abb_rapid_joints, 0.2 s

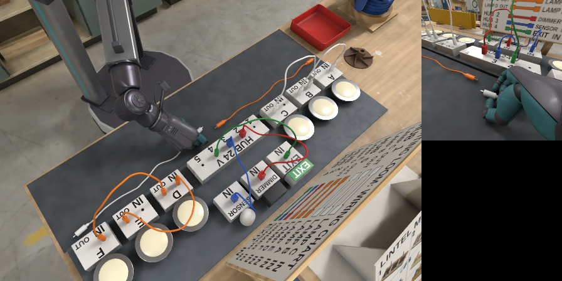R joints 48 70 186 51 -62 -46, 602 -380 -3, 13 52 -85, 97 -24 0, 6, tips 18 30 104, 18 66 105, 6 36 87, -9 31 78, -18 32 70. Torso joints 685. Base. Camera 847 -764 769, -22 43 -87, 88 48 1
MoveAbsJ [48.4,70.4,186.0,51.4,-62.1,-45.7], vmax, fine, tool0;
g_MoveTo 6.3;
Set_thumb [17.7,29.9,103.9];
Set_index [17.9,66.1,104.7];
Set_middle [6.4,36.2,87.0];
Set_ring [-8.9,31.3,78.2];
Set_little [-18.1,32.0,70.3];
Set_torso [684.8];
Set_base [0.0,0.0,0.0];

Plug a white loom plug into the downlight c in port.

MoveAbsJ [48.4,70.3,186.0,51.4,-62.1,-45.6], vmax, fine, tool0;
g_MoveTo 0.8;
Set_thumb [17.7,34.0,103.8];
Set_index [18.8,62.5,104.8];
Set_middle [6.3,35.6,86.6];
Set_ring [-9.0,31.1,77.2];
Set_little [-17.5,32.3,71.1];
